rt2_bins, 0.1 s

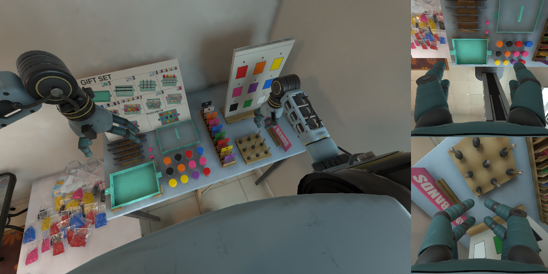R 436 -405 113, 3 2 -100, 48 88 3, 15, tips 19 -16 131, 19 16 131, -19 16 131, -19 -16 131. L 414 155 312, 0 0 -100, 0 -100 0, 112, tips 19 66 131, 19 -66 131, -19 -66 131, -19 66 131. Base. Camera 117 -22 724, 47 -16 -87, -32 -95 0

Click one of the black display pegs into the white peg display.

0 128 128 125 128 128 128 219 128 128 128 128 128 128 128 128 128 128 128 128 128 128 128 128 128 128 0 128 128 128 128 128 128 128 128 128 128 128 128 128 128 128
